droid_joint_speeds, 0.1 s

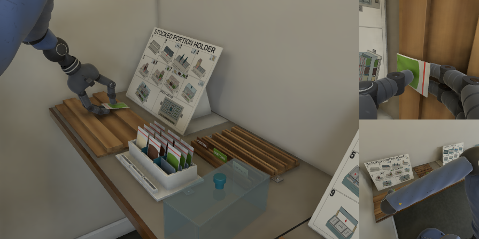R joints 139 -5 -109 106 -65 8 18, 684 256 37, 56 4 -83, -83 -4 -56, 18, tips 0 -21 177, 15 19 178, -15 20 178. Torso joints 279. Base. Camera 343 -853 518, 45 78 -44, 86 -50 -1

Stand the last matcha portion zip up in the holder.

[0.00, 0.00, 0.00, 0.02, 0.00, -0.01, 0.01, 0.94, 0.000, 0.015, 0.000, 0.000, -0.015, 0.000, 0.000, -0.014, 0.000, 0.000, 0.000, 0.000, 0.00]
